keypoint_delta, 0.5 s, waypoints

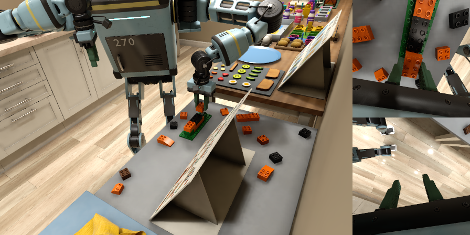R -338 331 869, 0 100 0, 14 0 -99, 48. L 67 580 885, -1 100 1, -85 -1 53, 31. Base. Camera 652, -4 58 81, 100 8 0

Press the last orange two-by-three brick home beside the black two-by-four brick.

R499500500500501500502501500 L502508502526500484474500516 B500500500
